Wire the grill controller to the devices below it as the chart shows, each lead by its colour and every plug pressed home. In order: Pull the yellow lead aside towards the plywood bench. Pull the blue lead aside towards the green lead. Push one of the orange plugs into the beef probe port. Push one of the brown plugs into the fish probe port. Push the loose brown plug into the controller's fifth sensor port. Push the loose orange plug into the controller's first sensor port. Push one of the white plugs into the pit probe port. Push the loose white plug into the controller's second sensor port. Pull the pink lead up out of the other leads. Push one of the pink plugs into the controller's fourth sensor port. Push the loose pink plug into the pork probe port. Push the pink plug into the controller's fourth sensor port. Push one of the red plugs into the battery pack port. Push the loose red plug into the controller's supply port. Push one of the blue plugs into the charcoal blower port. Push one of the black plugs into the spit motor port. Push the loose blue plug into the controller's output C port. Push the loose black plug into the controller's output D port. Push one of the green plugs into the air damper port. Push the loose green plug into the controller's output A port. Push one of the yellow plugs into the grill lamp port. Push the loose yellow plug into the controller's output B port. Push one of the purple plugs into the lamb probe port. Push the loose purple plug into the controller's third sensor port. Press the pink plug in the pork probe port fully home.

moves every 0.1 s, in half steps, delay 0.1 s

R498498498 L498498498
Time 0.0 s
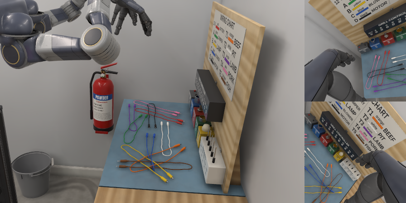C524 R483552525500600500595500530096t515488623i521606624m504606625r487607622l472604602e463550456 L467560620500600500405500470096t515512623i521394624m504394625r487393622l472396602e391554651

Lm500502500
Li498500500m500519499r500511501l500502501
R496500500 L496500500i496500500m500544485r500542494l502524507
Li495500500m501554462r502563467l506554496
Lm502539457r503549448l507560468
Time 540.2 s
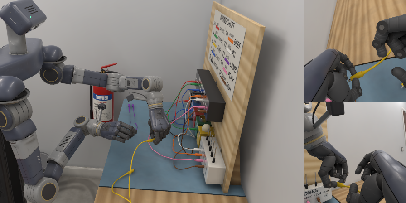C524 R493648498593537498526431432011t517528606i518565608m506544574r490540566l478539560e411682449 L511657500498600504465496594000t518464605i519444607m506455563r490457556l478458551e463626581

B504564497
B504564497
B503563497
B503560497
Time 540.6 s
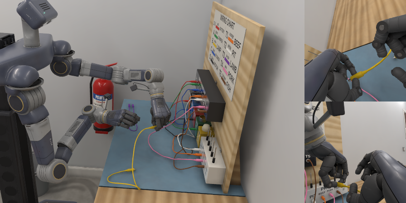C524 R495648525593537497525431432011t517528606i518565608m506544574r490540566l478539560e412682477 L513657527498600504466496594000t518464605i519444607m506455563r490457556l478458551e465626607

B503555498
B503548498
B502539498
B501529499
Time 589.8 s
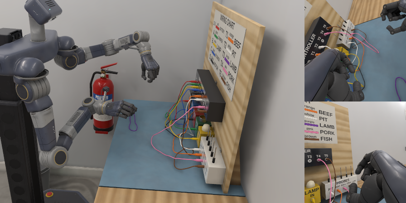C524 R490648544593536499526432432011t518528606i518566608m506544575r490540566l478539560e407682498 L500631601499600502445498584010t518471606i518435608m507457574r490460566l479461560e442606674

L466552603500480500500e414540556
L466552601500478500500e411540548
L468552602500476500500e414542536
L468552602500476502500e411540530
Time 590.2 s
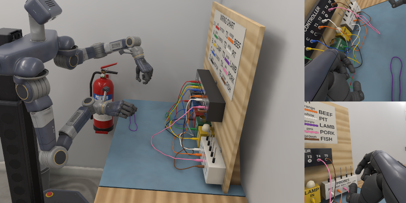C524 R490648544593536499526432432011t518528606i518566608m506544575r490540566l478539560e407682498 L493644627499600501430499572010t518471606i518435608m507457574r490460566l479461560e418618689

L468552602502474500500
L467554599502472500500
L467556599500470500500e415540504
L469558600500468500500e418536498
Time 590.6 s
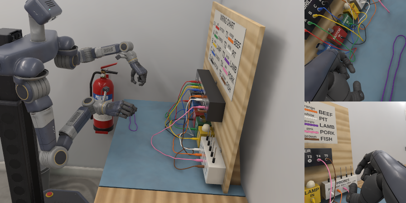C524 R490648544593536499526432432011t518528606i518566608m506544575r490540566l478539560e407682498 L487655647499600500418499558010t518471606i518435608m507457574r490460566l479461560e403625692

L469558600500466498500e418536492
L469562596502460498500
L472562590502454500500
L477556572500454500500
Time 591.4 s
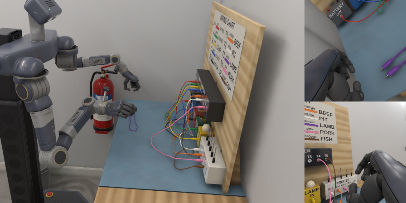C524 R490648544593536499526432432011t518528606i518566608m506544575r490540566l478539560e407682498 L478679679500600500400500506010t518471606i518435608m507457574r490460566l479461560e376640687

hold
hold
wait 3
R498500496 L498496498
hold
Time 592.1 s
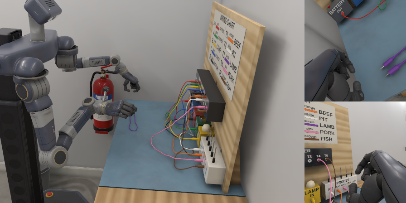C524 R490648544593536499526432432011t518528606i518566608m506544575r490540566l478539560e407682498 L478680680500600500400500504010t518471606i518435608m507457574r490460566l479461560e375641686

hold
hold
L495502487500492500500
L494506475500482500500
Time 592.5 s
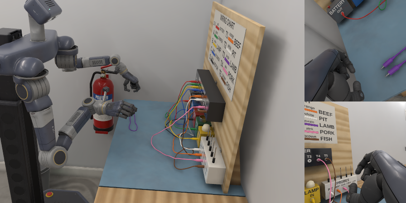C524 R490648544593536499526432432011t518528606i518566608m506544575r490540566l478539560e407682498 L478680680500600500400500503010t518471606i518435608m507457574r490460566l479461560e375641686

L493508467500476500500
L491510463500470500500
L491512463500466500500
L493514465500464500500
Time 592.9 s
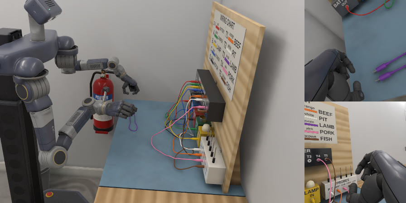C524 R490648544593536499526432432011t518528606i518566608m506544575r490540566l478539560e407682498 L476682672500600500401500483010t518471606i518435608m507457574r490460566l479461560e375644685

L493514469500464500500
L494514473500464500500e521526490
L494514475500464500500e527524490
L496516480502466500500
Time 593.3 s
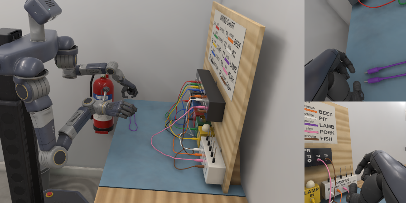C524 R490648544593536499526432432011t518528606i518566608m506544575r490540566l478539560e407682498 L475686666500600500410500457010t518471606i518435608m507457574r490460566l479461560e378650682

L496530480500476500500
L496542480500488500500
L495540486
L497530494
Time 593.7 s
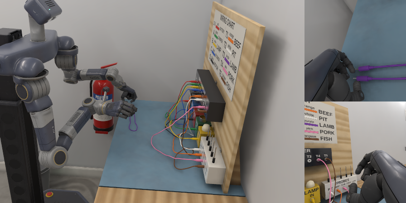C524 R490648544593536499526432432011t518528606i518566608m506544575r490540566l478539560e407682498 L475694662500600500417500444010t518471606i518435608m507457574r490460566l479461560e381658677

L498522498
L498514500
hold
L498500498
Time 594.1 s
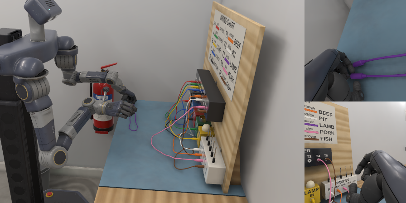C524 R490648544593536499526432432011t518528606i518566608m506544575r490540566l478539560e407682498 L475697662500600500417500444010t518471606i518435607m507457574r490460566l479461560e380659676

Lt500496500i501504500
Lt500495500
Li501504500
Li500504500
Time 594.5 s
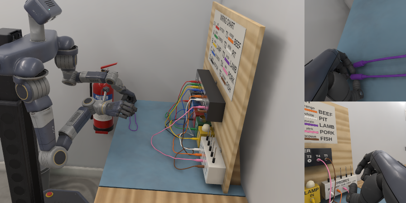C524 R490648544593536499526432432011t518528606i518566608m506544575r490540566l478539560e407682498 L475697662500600500417500444004t518467606i518438607m507457574r490460566l479461560e379659676

Li500504500
Lt500501499i500502499
Lt501494496i502507496m500500498r500499498l501499498
Lt501487493i502512493m500500497r500500497l501500497
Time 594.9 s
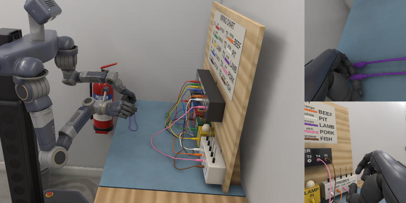C524 R490648544593536499526432432011t518528606i518566608m506544575r490540566l478539560e407682498 L475697662500600500417500444003t518467606i518441607m507457574r490460566l479461560e379659676

Lt501486493i502512493m500500497r500500497l501500497
Lt501490496i502510496m500500497r500500497l501500497
Lt500495499i501506498m500500497r500500497
Lt500496499m500500497r500500497l500500498
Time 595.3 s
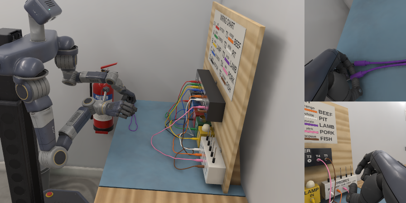C524 R490648544593536499526432432011t518528606i518566608m506544575r490540566l478539560e407682498 L475698662500600500417500444000t518464605i519442607m507456570r490460562l479461556e380659676

Lm500500497r500500497l500500498
Lm500500497l500500498
Lm500500497r500499497l500499498
L498492498
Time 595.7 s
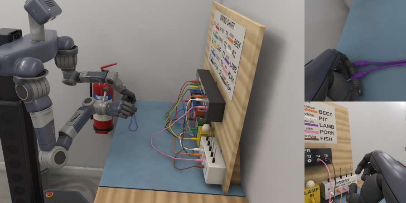C524 R490648544593536499526432432011t518528606i518566608m506544575r490540566l478539560e407682498 L475698662500600500417500444000t518464605i518442607m507456566r490460559l479461553e380659676

L498480496m500499498l500499499e507490509
L501468490500502500500t500493497i501507496r500499499l500499499e515486513
L504462482500506500500
L509460473500516500500
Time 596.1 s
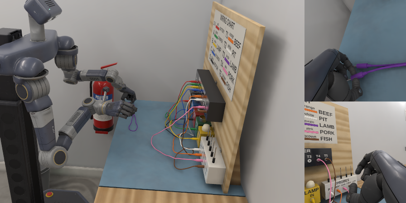C524 R490648544593536499526432432011t518528606i518566608m506544575r490540566l478539560e407682498 L475693661500600500416500445000t518464605i518442607m507455563r490459557l478459552e381657678

L511460467500524500500m500499499r499499499l500499499
L514458457500530500500
L517458445500536500500
L520458436500538500500e548472519
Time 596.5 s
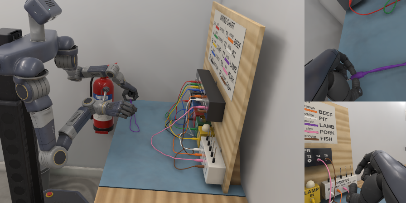C524 R490648544593536499526432432011t518528606i518566608m506544575r490540566l478539560e407682498 L478684653500600500407500462001t518464605i518442607m507455563r490458556l478458551e386654681

L523460426500538500500e561470518
L526462418500538500500e571474511
L528464412498538500500e578476501
L530464410498536500500e583474496
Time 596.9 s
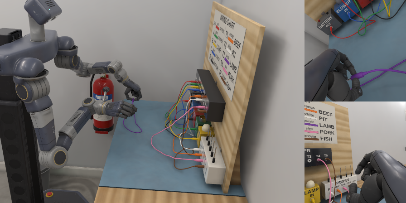C524 R490648544593536499526432432011t518528606i518566608m506544575r490540566l478539560e407682498 L484675634499600500400499494001t518464605i518442607m507454563r489458556l478458551e404646684

L531466406500536500500
L531470402500536500500
L531472402500536500500
L529474402500534500500e585472468
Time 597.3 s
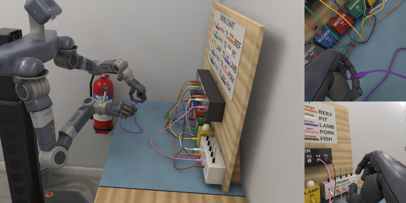C524 R490648544593536499526432432011t518528606i518566608m506544575r490540566l478539560e407682498 L491669615499600501402498519001t518464605i518442607m507454563r489458556l478458551e419642682

L529474402498534500500i501508496r500499500e582470461
L529476400498536500500e579474453
L529478400500536500500i502508496e575476445
L529478402500536500500t501491496i502510495e570478438
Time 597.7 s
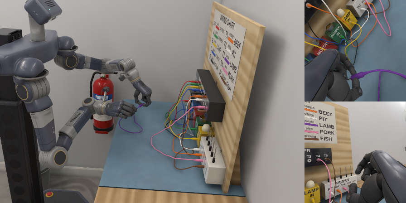C524 R490648544593536499526432432011t518528606i518566608m506544575r490540566l478539560e407682498 L498664594498600501410498544001t518464605i518443607m507454563r490457556l478458551e438636673

L527480402500536500500t501489495i503511493e562478439
L525482404498536500500t501488494i502513492e556480435
L525484408498536500500t501486493i500514491e548482436
L522486414498538498500t503485492i498514491
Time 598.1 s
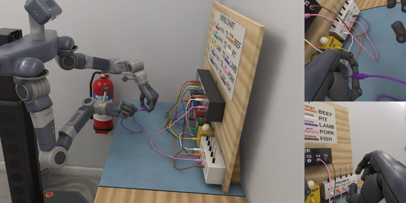C524 R490648544593536499526432432011t518528606i518566608m506544575r490540566l478539560e407682498 L505660570497600502429497570000t517464606i522443607m507454563r490457556l478458551e455629655

L519486421500538498500i500515490
L515488429500536500500
L510490437500534500500
L507494450500530500500
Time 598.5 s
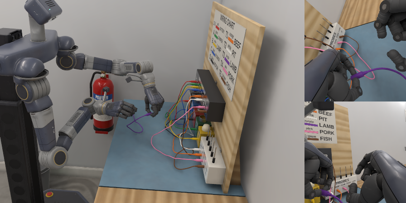C524 R490648543593536499526432432011t518528606i518566608m506544575r490540566l478539560e407682498 L508657556498600503448496585000t518464606i519443607m507454563r490457556l478458551e460627644

L504494462498526498500
L501496470498520498500
L497496472
L496496480500504500500t502487493i503513491e506490482
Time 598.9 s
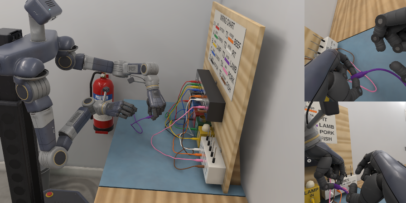C524 R490648543593536499526432432011t518528606i518566608m506544575r490540566l478539560e407682498 L509657547499600503464497593000t518464606i519443607m507454563r490457556l478458551e463626634

L497498490t501491496i502509494r500499499
Lt500494498i501507496
L498500502
hold
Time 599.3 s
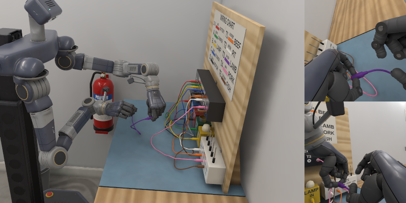C524 R490648543593536499526432432011t518528606i518566608m506544575r490540566l478539560e407682498 L509657545499600503465497594000t518464606i518443608m507454563r490456555l478458551e464625632

Lt501493497
hold
L496500502
hold
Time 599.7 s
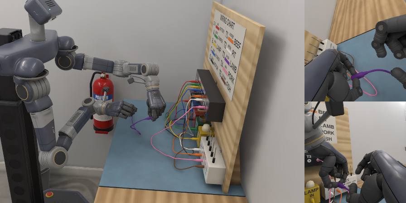C524 R490648543593536499526432432011t518528606i518566608m506544575r490540566l478539560e407682498 L509657545499600503465497594001t518464606i518443608m507454563r490456555l478458550e464625632

L498500502
hold
hold
B500499500
B500491500
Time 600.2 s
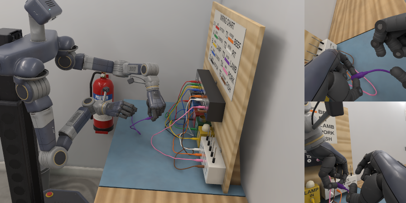C524 R490648543593536499526432432011t518528606i518566608m506544575r490540566l478539560e407682498 L509657545499600503465497594001t518464606i518443608m507454563r490456555l478458550e464625632

B500477499
B500462499
B500452499
B500447499
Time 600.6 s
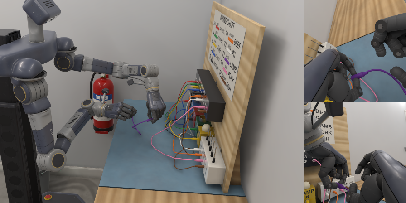C524 R490648536593536499526431432011t518528606i518566608m506544575r490540566l478539560e406682488 L509657538499600502465497594001t518464606i518443608m507454563r490456555l478458550e463625623

B500448499
B501456499
B501469499
B500485500
